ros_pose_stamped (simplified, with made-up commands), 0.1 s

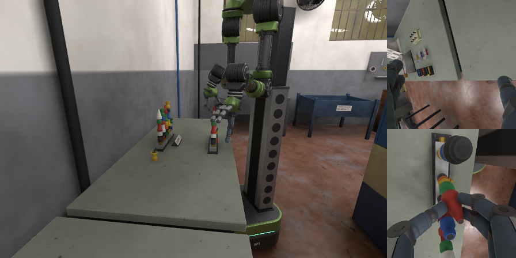R 279 35 216, -18 7 -98, -97 18 19, 12, tips 0 -14 144, 12 16 146, -12 15 147. L 405 523 243, 52 49 -70, -51 -47 -72, 126, tips 0 75 145, 12 -74 147, -12 -74 147. Base. Camera 661 1187 462, -20 -93 -29, -98 21 0
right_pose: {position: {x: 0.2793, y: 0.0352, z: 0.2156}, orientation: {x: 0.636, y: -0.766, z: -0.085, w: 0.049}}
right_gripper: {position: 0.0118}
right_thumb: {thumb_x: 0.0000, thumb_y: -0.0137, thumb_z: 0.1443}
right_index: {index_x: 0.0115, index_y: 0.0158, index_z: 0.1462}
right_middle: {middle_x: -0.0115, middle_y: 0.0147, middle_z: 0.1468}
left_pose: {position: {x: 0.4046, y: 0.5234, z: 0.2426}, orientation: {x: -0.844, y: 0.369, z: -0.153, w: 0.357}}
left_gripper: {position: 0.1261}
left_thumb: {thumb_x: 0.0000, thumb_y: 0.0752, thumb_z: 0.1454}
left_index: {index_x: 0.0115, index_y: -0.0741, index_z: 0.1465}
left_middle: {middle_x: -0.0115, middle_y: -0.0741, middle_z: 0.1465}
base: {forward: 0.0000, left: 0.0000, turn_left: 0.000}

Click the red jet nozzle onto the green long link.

right_pose: {position: {x: 0.2785, y: 0.0345, z: 0.1986}, orientation: {x: 0.635, y: -0.766, z: -0.083, w: 0.051}}
right_gripper: {position: 0.0000}
right_thumb: {thumb_x: 0.0000, thumb_y: 0.0093, thumb_z: 0.1323}
right_index: {index_x: 0.0115, index_y: -0.0038, index_z: 0.1382}
right_middle: {middle_x: -0.0115, middle_y: -0.0063, middle_z: 0.1378}
left_pose: {position: {x: 0.4041, y: 0.5233, z: 0.2426}, orientation: {x: -0.844, y: 0.369, z: -0.153, w: 0.357}}
base: {forward: -0.0001, left: -0.0001, turn_left: 0.000}
